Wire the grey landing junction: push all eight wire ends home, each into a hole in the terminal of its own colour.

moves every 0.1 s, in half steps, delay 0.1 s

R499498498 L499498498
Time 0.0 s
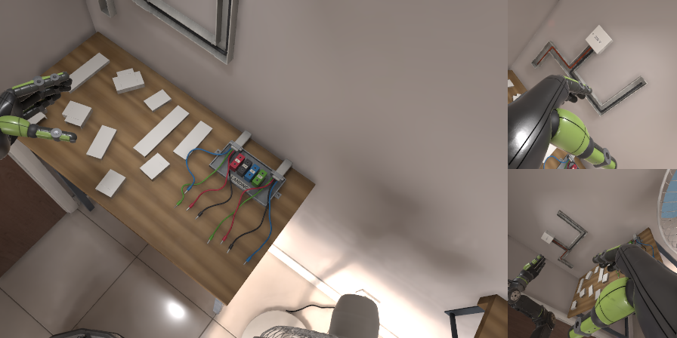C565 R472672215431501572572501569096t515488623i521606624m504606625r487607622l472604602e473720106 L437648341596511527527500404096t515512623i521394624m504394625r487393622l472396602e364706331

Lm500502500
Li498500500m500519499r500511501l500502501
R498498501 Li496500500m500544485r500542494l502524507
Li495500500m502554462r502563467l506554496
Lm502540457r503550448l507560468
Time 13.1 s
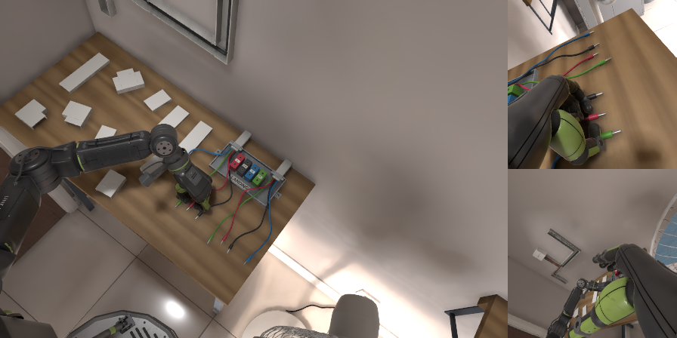C565 R507665231431501572573501569096t515488623i521606624m504606625r487607622l472604602e507712122 L485762339489598482411498546007t517469606i518437608m506457574r490459566l479461560e398719342

Lt500495500i500505500
hold
Lt500496500i501505500
Lt500498500i501505500
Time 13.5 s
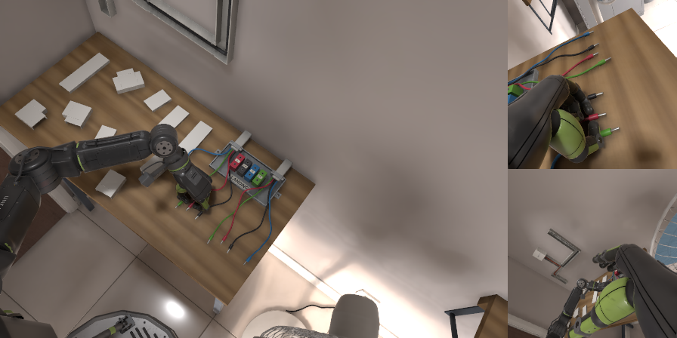C565 R507665231431501572573501569096t515488623i521606624m504606625r487607622l472604602e507712122 L485762339489598482411498546001t517465606i518441608m506457574r490459566l479461560e398719342

Li501505500
Lt500498500i500505500
Lt500500499i500502499
Lt501494496i501507495m500500498r500500498l500500498
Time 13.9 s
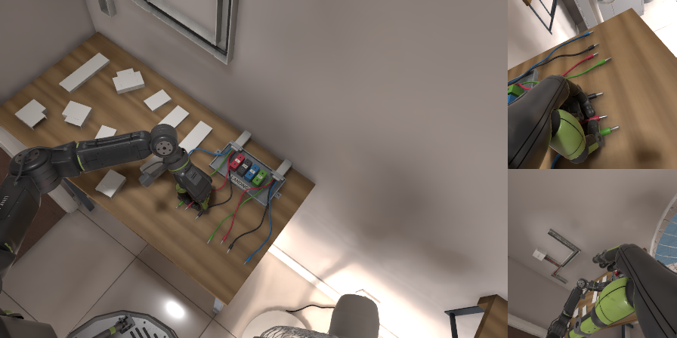C565 R507665231431501572573501569096t515488623i521606624m504606625r487607622l472604602e507712122 L485762339489598482411498546000t517464607i519445609m506457574r490459566l479461560e398719342

Lt502488493i503512492m500500497r500500497l501500497
Lt502486492i503514491m500500497
Lt501487493i503513492m500500497r500500497l501499497
Lm500500497r500500497
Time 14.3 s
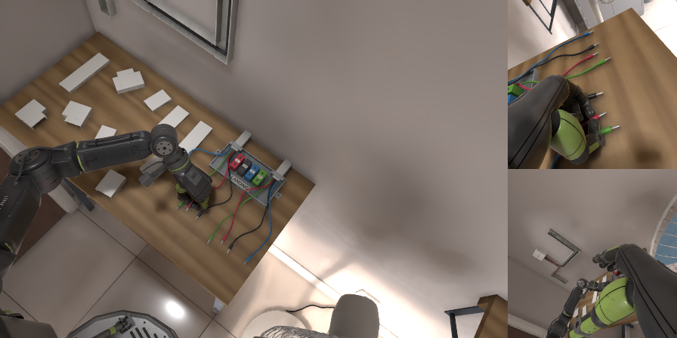C565 R507665231431501572573501569096t515488623i521606624m504606625r487607622l472604602e507712122 L485762339489598482411498546000t519464606i519446608m506457571r490459563l479461556e398719342

Li503513492m500500497l500500498
Lt501486492m500500497r500500497l500500498
hold
Lt501483490i503515489m500500497r500499497l500499498
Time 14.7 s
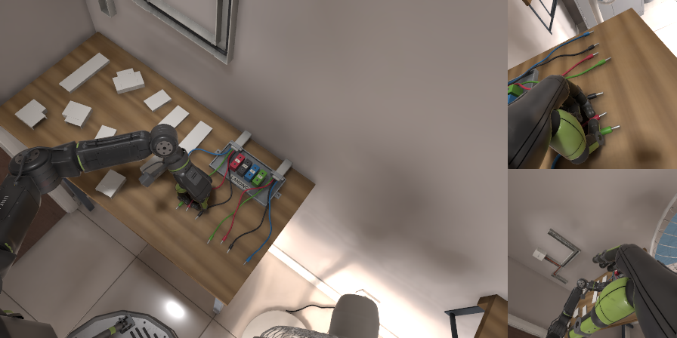C565 R507665231431501572573501569096t515488623i521606624m504606625r487607622l472604602e507712122 L485762339489598482411498546000t519464606i519447608m506457567r490459560l479460554e398719342

L499490498t503475483i506522482
L500482500t504472478i507526477m500499498l500499498
L503474505507500496500t503473479i506525478m500499498r499499498
L508470509515500491500t503476483i506523482m500499498l500499498
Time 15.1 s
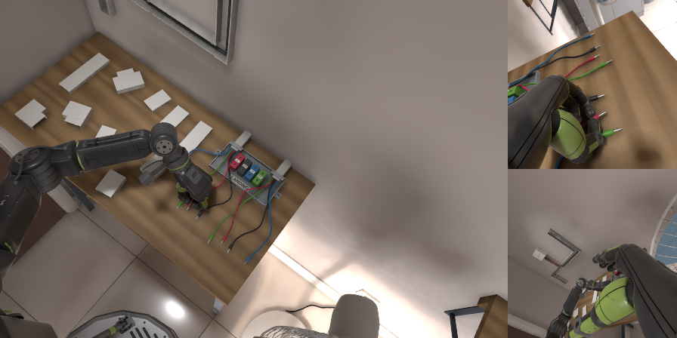C565 R507665231431501572573501569096t515488623i521606624m504606625r487607622l472604602e507712122 L485760339489598483411498546000t519463606i519446608m506456564r491459557l479459552e398718342

L514464515524500485500t502480486i505520485m500499497r500499498
L519460523531500481500t501483490i504517489r500499498
L523462526532498480500t501485491i504516490m500499499
L526468526532498480500r499499500
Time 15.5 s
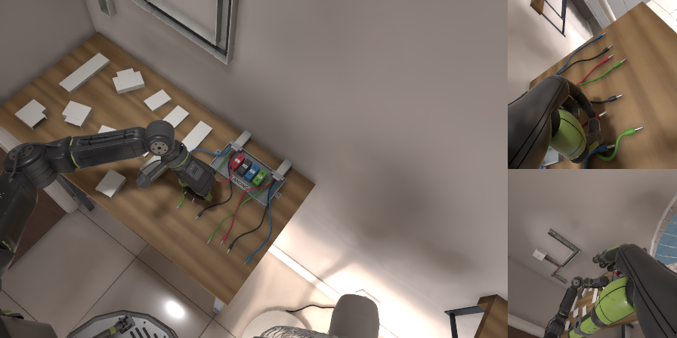C565 R507665231431501572572501569096t515488623i521606624m504606625r487607622l472604602e507712122 L490753344501600502411500546000t519463607i519446609m506455561r490457555l478458550e396716343

L529472532533500482500
L530476533533500482500
L533478534532500480500
L532478537532500480500
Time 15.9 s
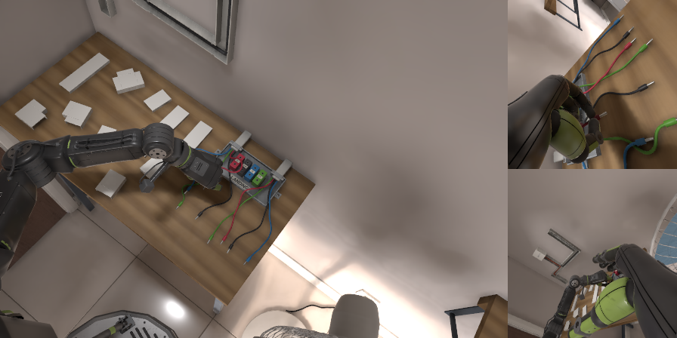C565 R507665231431501572573501569096t515488623i521606624m504606625r487607622l472604602e507712122 L497747352515595526411501545000t519463607i519447609m506454561r489457555l478458550e396714344

L533478538532498480500
L535478537532498480500
L535482537532500480500
L534488536532500480500
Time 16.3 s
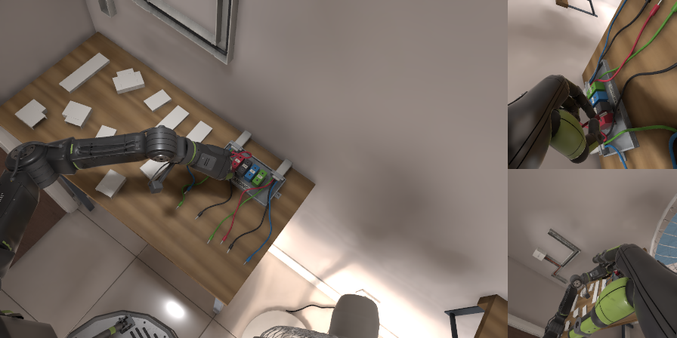C565 R507665231431501573573501569096t515488623i521606624m504606625r487607622l472604602e507712122 L505742362528583549411503545000t519463607i519447609m506454561r489457555l478458550e398715343

L531494535532498480500t501482489i504517488m500500501l500500501
L530494533532498480500t501481488i504518486
L528496530532500480500t502479487i505519485
L523498526532500480500
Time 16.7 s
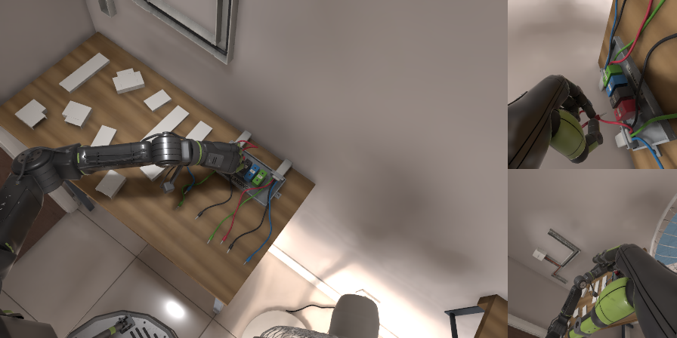C565 R507665231431501573573501569096t515488623i521606624m504606625r487607622l472604602e507712122 L513740370538564567411505546000t518463607i519447609m506454562r489457556l478458551e400718342

L515506521533498482500t502481488i504518486
L511514514532498480500t501484490i503516489
L505516509526500484500t502481487i505518486
L499514503517500490500t502482489i504517487
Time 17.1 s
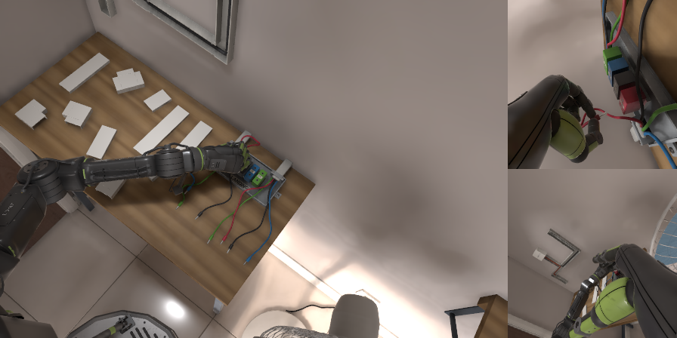C565 R507665231431501573573501569096t515488623i521606624m504606625r487607622l472604602e507712122 L517742374546541579412507547000t518463607i519447609m506454562r489457556l478458551e400726338

L498506501509500495500
L499502498503500498500t501484490i503516489
hold
hold
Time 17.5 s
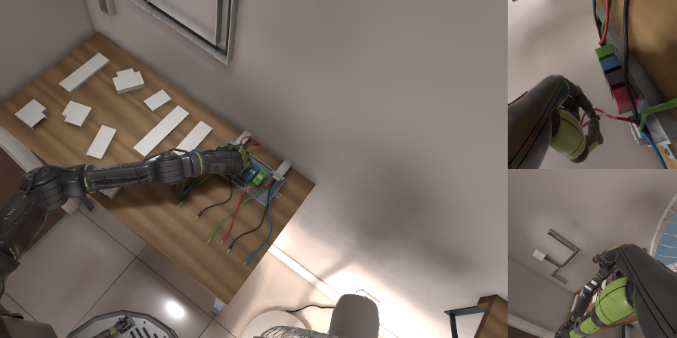C565 R507665231431501572573501569096t515488623i521606624m504606625r487607622l472604602e507712122 L518743375547534581412507548000t518463607i519447609m506454562r489457556l478458551e400730335

hold
hold
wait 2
L500504500
L502512499
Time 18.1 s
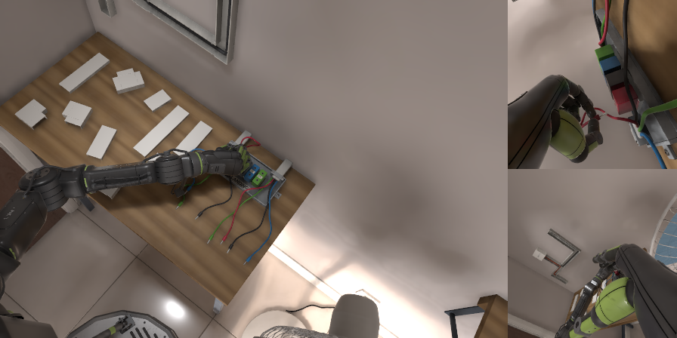C565 R507665231431501572573501569096t515488623i521606624m504606625r487607622l472604602e507712122 L518743375547534581412507548000t518463607i519447610m506454562r489457556l478458551e400731335

L502518499
L500516500
L500510500
L500506500
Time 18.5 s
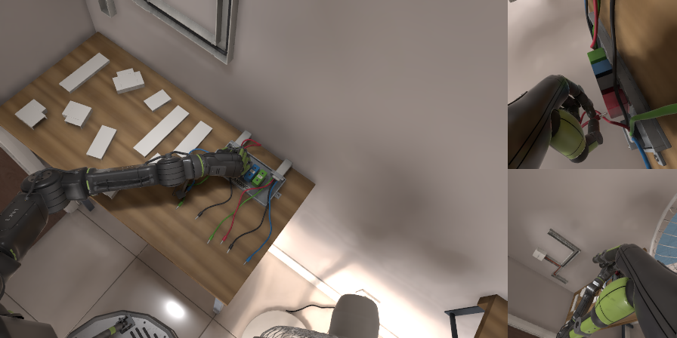C565 R507665231431501573573501569096t515488623i521606624m504606625r487607622l472604602e507712122 L518747375547534581412507548000t518463607i519447610m506454562r489457556l478458551e401732334

L497506499
L496506500t502483489i503517487
L494508499t502480486i504520484
L493510497t503477484i505522482
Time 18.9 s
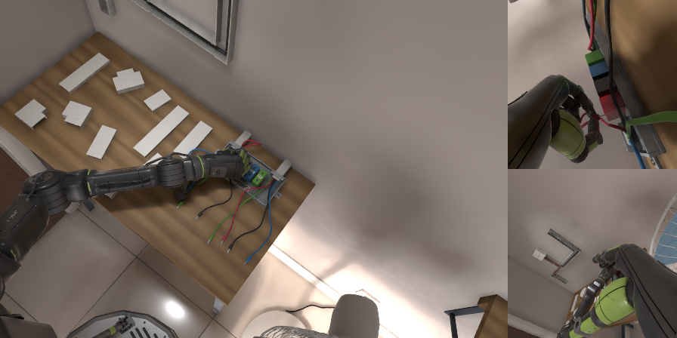C565 R507665231431501573573501569096t515488623i521606624m504606625r487607622l472604602e507712122 L519748374547534581412507548000t518463607i519447610m506454562r489457556l478458551e401733333

L495510496t504475481i506524479
L495512496t505472478i507526476
L494514494t505470475i508528473
L493516493
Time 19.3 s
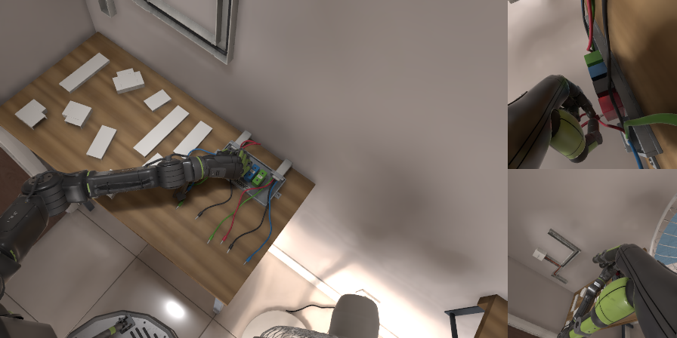C565 R507665231431501572573501569096t515488623i521606624m504606625r487607622l472604602e507712122 L518748374547533582412508548000t518462607i519446609m506454562r489457556l478458551e401734333

L494520494
L495520496i508529472
L495520496
hold
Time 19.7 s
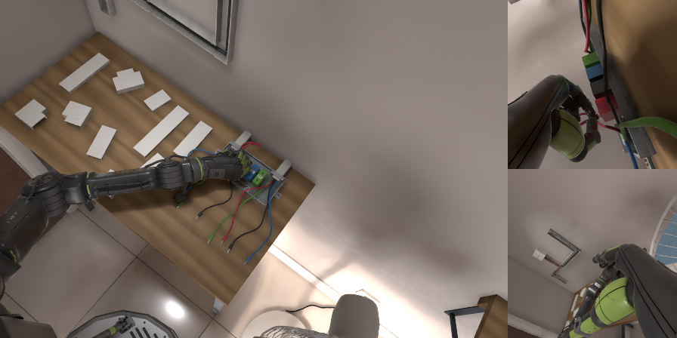C565 R507665231431501572573501569096t515488623i521606624m504606625r487607622l472604602e507712122 L518749374547533582412508548000t516461607i518445610m506454562r489457556l478458551e400734332

hold
L495514496t506474479i507528475m500501501r500500501
L496510498t504486490i504516487m500501505r501502504l501502502
L497506499t502501497i501500496m500500507r501502507l501501505
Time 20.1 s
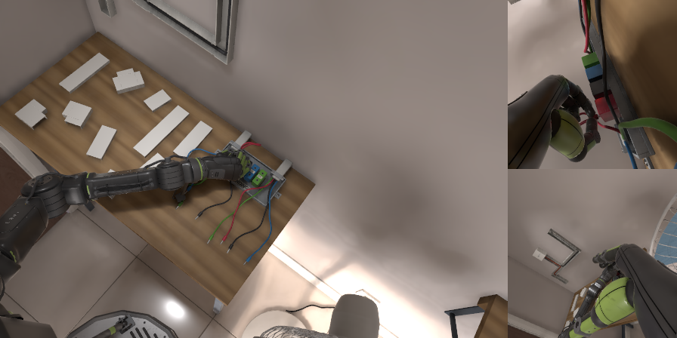C565 R507665231431501572573501569096t515488623i521606624m504606625r487607622l472604602e507712122 L518749374547533582412508548000t516460607i518445610m506455563r489457556l478458551e400734332

L497502499498500504500t501507500i499493498m500501506r500502508l501502505
L497498499493500504500t501508500i499493498m500500503
L500490500487502506500t501507501i499494500m500500502r500501503l500500502
L501486502479502511500t501502500i500498500m500500502r500500502l500500502
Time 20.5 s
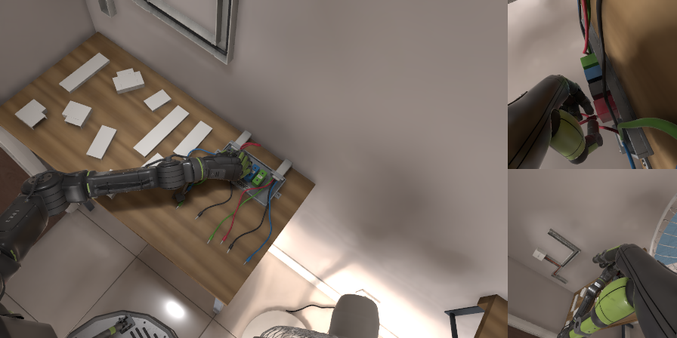C565 R507665231431501572573501569096t515488623i521606624m504606625r487607622l472604602e507712122 L518750374546536581412507547003t517466606i518439607m506456570r490460564l479460556e400733334

L501484502472502512500i500500501m500500502
L499486503471504513500t500499500m500500502l500500502
L499488503469504514500i500501500m500500502
L499488503469504514500l501500501
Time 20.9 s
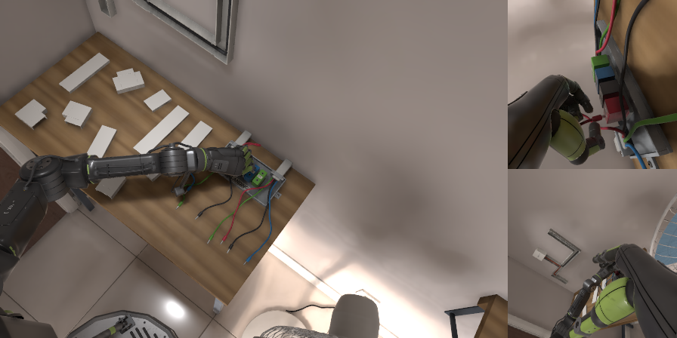C565 R507665231431501573573501569096t515488623i521606624m504606625r487607622l472604602e507712122 L518748374544555571412508548006t518468606i518437608m506456572r490460566l478460558e402722340

L500490500469504514500m500500502
L500492500469504514500
L502494499469504514500t500496500i501505500
L502494499469504514500
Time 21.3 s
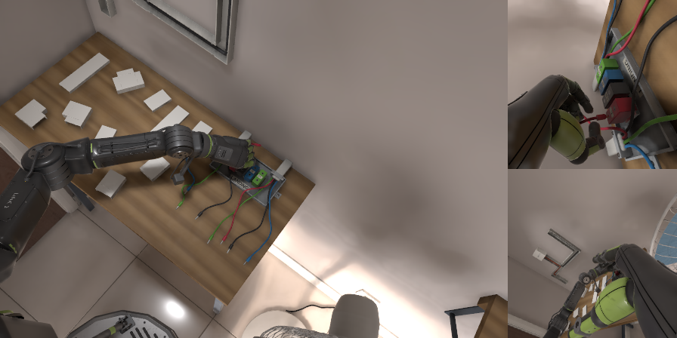C565 R507665231431501573573501569096t515488623i521606624m504606625r487607622l472604602e507712122 L518747374538574556413509548006t518468607i518438608m507456574r490460566l479460559e407714343

L500496500469504514500i500505500
L501496502469504514500t499498500i500505500
L501496502471502513500i500505500
L500498500474502511500t500498500i501505500
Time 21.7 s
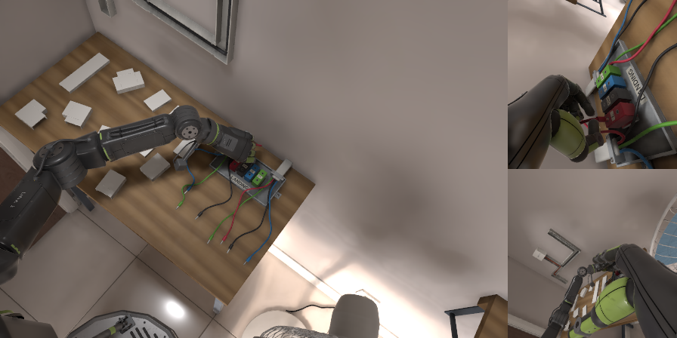C565 R507665231431501573573501569096t515488623i521606624m504606625r487607622l472604602e507712122 L519747374530589536413510548000t518464607i519444608m507456574r490460566l479460559e415710343

L500498500479502511500t500497499i501505499
L499502498488502507500t500496500i501505499
L499508498497500502500t500495499i500505498
L498518501t501494497i501506497m500501499r500500499
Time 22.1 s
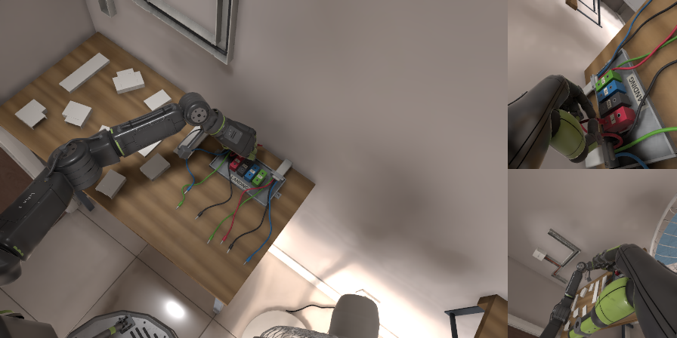C565 R507665231431501573573501569096t515488623i521606624m504606625r487607622l472604602e507713122 L519748374523595521413511548000t517463607i519449608m507456574r490460566l479460559e423708341

L497526502t503483489i504516488m500501497r500500497l500500498
L497536502t505475481i506523480
L496546505t504475482i505522481m500500497r500500497l500500497
L495552508m500500497r500500497
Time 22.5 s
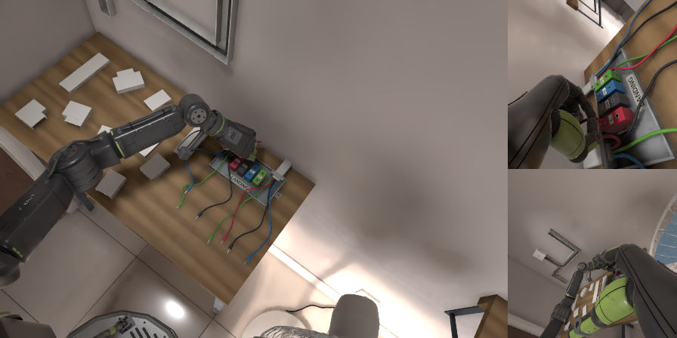C565 R507665231431501572573501569096t515488623i521606624m504606625r487607622l472604602e507712122 L519749373525595521413512547000t517462605i519449607m507457572r490460564l479460557e424709340

L495558508m500500497r500500497l501500498
L495558508t504475483i505523482m500500497r500500497l501499498
Lm500500497r500500497l500499498
L495548508t504474483i505524482m500500497l500500498
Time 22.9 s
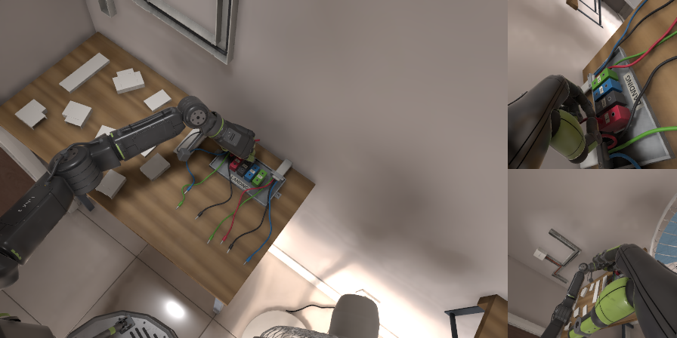C565 R506665230431501572572501569096t515488623i521606624m504606625r487607622l472604602e507712122 L519750374525594521413513547000t518462604i520448606m507456569r490460561l479460555e424710340

Lm500500497r500499498l500500498
L495548508t505473482i506525481m500500497r500499498l500499498
Lm500500497
Lt505473481i506526480m500499498r500499499l500499499
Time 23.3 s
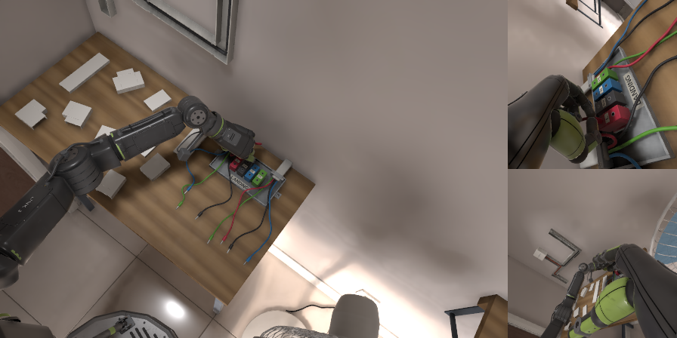C565 R506665230431501572573501569096t515488623i521606624m504606625r487607622l472604602e508712122 L519750374525595521413513547000t518461604i520448606m507456565r490459558l479459552e424709340

hold
Lm500499499r499499499
L497544507t504475483i505524482m499500500
L496536505t503485492i503513492m500500502r500501502l500500501
L498526504t500501500i499497500m500502507r500501506l500501504
L498516504t500508502i498489502m500501509r500501505l501502505e495498503
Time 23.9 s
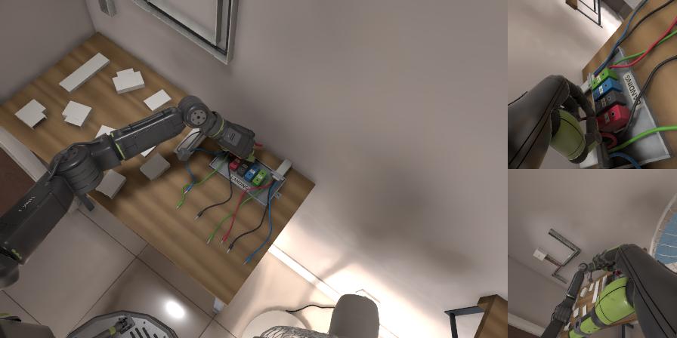C565 R507665231431501573573501569096t515488623i521606624m504606625r487607622l472604602e508712122 L519750374525595521413512547000t517461604i519447605m506455564r490459558l478458552e424709340

L496500500t500509504i498488503m500501508l500501504
L492482495t500510505i498489503m500500507r500500502
L481466481497502502500t500506503i499497501r500500502l500500502
L464454461491506508500t500501500i500501500m499499504r500500502
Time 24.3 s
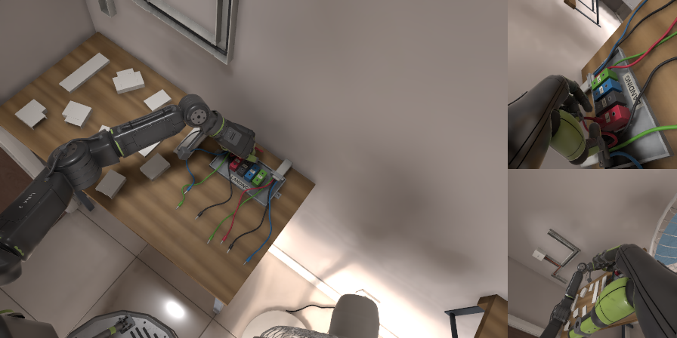C565 R507665232431501572573501569096t515488623i521606624m504606625r487607622l472604602e507712122 L518749373523595520413511547009t517470607i517435608m507457574r490459563l478460557e422708341

L454460444486508516500t500498500m500499500r500500502
L451478436482510520500t500498499m500500499r500500502l501500501
L451496436479512523500i500501500m500500498
L452510438479512523500l500501501e484498505
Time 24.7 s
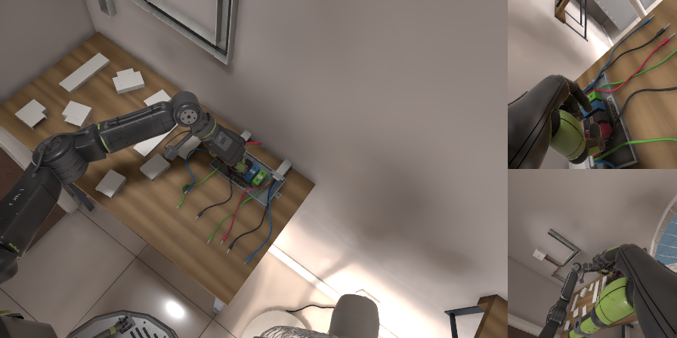C565 R507665231431501572572501569096t515488623i521606624m504606625r487607622l472604602e507713122 L508742360512599508415506552008t517469607i518436608m506456575r490459565l479460559e415706344

L451518436480512524500l500501501e483500503
L450522434480512524500
L450532434480510521500
L452544438484508519500
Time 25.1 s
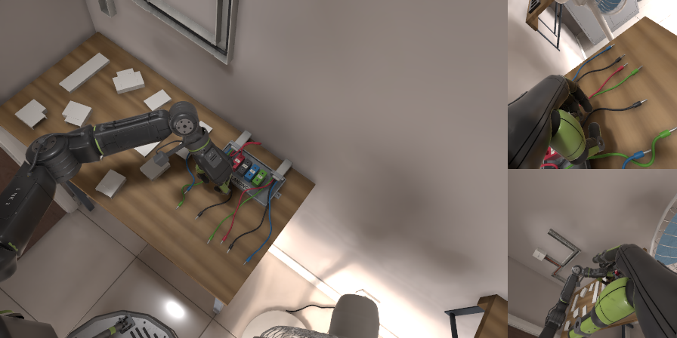C565 R507665231431501572572501569096t515488623i521606624m504606625r487607622l472604602e507712122 L497747346495600493419500559007t517469606i518437608m506456574r490459566l478461560e411707345

L460546450489508516500
L474536465492506510500
L485522479
L492510491498500501500
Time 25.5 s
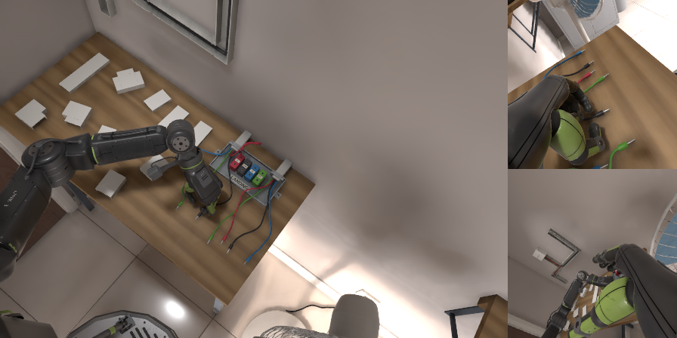C565 R507665231431501572572501569096t515488623i521606624m504606625r487607622l472604602e507712122 L489756336484598486422497563007t517469606i518437608m506456574r490459566l478461560e407711344

hold
hold
L507508496
L514518489499498498500
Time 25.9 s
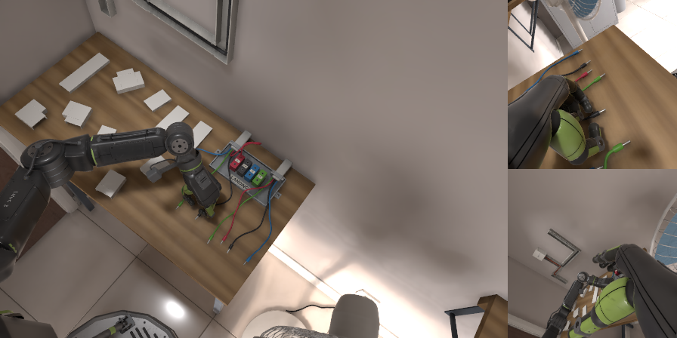C565 R507665231431501572573501569096t515488623i521606624m504606625r487607622l472604602e507712122 L489757335484598485422497563007t517469606i518437608m506456574r490459566l478461560e407712344

L514522489499496498500
L509518492501496497500
L502516496
L499514498
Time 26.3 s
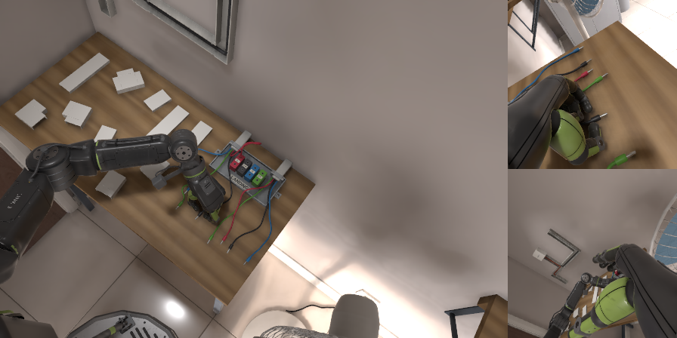C565 R507665231431501573573501569096t515488623i521606624m504606625r487607622l472604602e507712122 L492762333486598485421498561007t517469606i518437608m506456574r490459566l478461560e408714343

hold
L498502501
Lt500495500i500504500
hold
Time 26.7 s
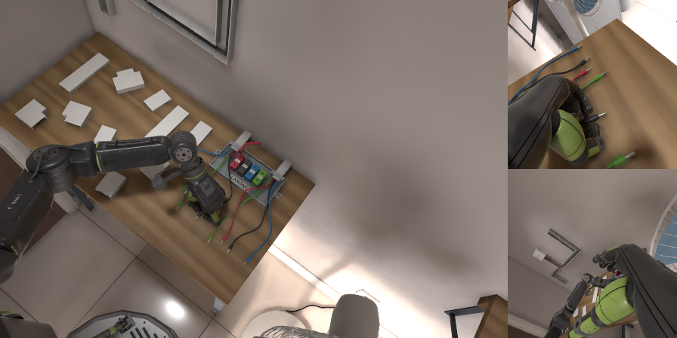C565 R507665231431501572573501569096t515488623i521606624m504606625r487607622l472604602e507712122 L492763333486598485421498561007t517469606i518437607m506456574r490459566l478461560e408715342

Li500504500
Li500504501
Li500504501
Lt500499501i500504501
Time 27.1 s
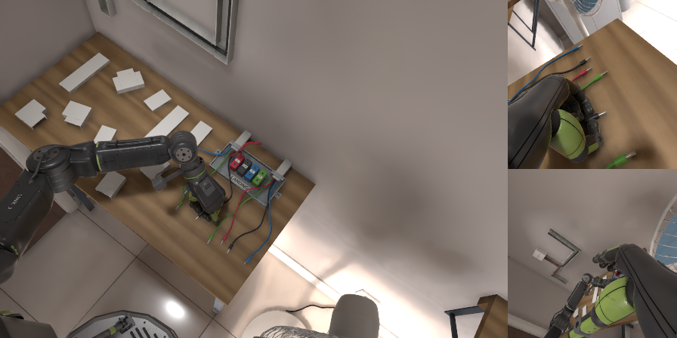C565 R507665231431501573573501569096t515488623i521606624m504606625r487607622l472604602e507712122 L492763333486598485421498561000t517464606i518442608m506457574r490459566l478461560e408715342

Lt500503500i500505500
Lt500501500i500501500
Lt501495497i501504497m500500499r500500499l501500499
Lt502489495i502508495m500500497r500500497l501500497
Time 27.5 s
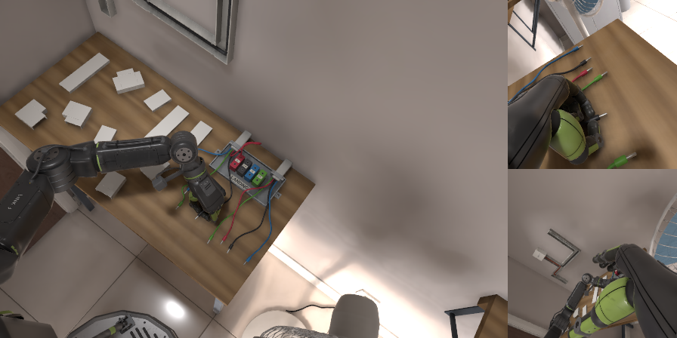C565 R507665231431501573573501569096t515488623i521606624m504606625r487607622l472604602e507712122 L492763333486598485421498561000t518465606i519445607m506457574r490459566l479461559e408715342

Lt501487493i502511493
Lm500500497r500500497l501500497
Lt501488494i501511494m500500497r500500497l501500497
Lm500500497
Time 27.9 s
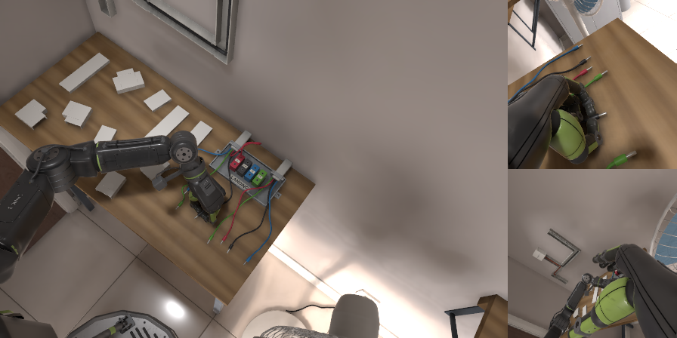C565 R507665231431501572573501569096t515488623i521606624m504606625r487607622l472604602e507712122 L492763333486598485421498561000t518463605i521446607m506456570r490460562l479461556e408715342

Lm500500497r500500497l500500498
Lt502487494i503512493m500500497l500500498
Lt502486492i503514491m500500497r500499497l500499498
L498496501t504478485i505521484m500500497
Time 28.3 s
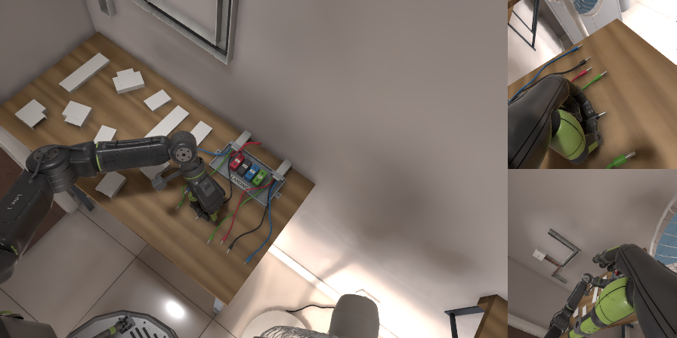C565 R507665231431501572573501569096t515488623i521606624m504606625r487607622l472604602e507712122 L492763333486598485421498561000t517462605i519445607m506456566r490460559l479461553e408715342

L498488501t504473480i506525479m500499498l500499499
L502478503505498497500m500499498r500499499l500499499
L505470509513496490500t503477484i505523482m500499498r500499498l500499499
L510464517518494484500t503481488i504520486m500499497r500499498l500499498e480480510
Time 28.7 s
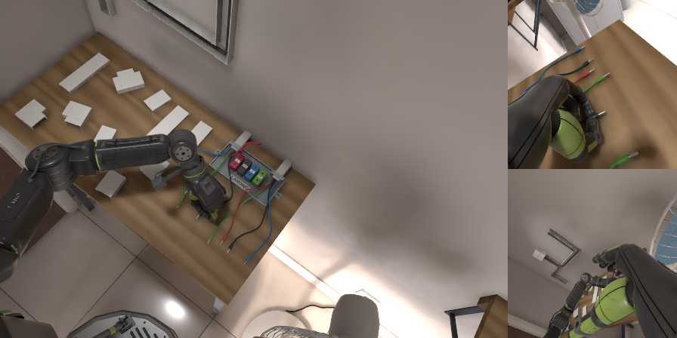C565 R507665231431501572573501569096t515488623i521606624m504606625r487607622l472604602e507712122 L493759334489599489420498560000t517461606i519445608m506455563r490458557l478459551e407714343

L516460523523492481500t502485491i503517489r499499498e480478510
L520464525527490479500t502486492i503515490l500499499e479482508
L523470526527490479500m500500501r499499500
L523474530528492480500
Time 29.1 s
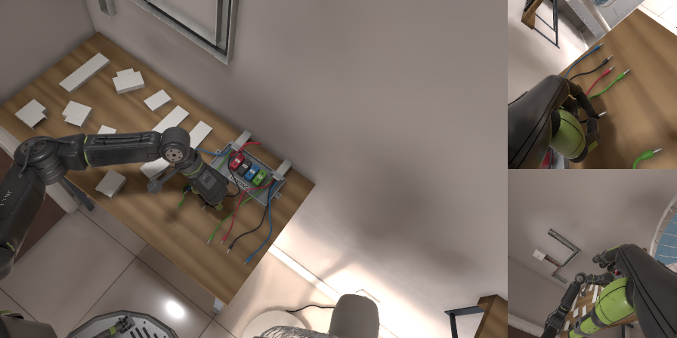C565 R507665231431501572572501569096t515488623i521606624m504606625r487607622l472604602e507713122 L497753339503600505416499555000t517462606i519445608m506455561r490458555l478458550e404710345

L526474531530492479500
L527478533530492479500
L526480535528492480500
L529480536528492480500
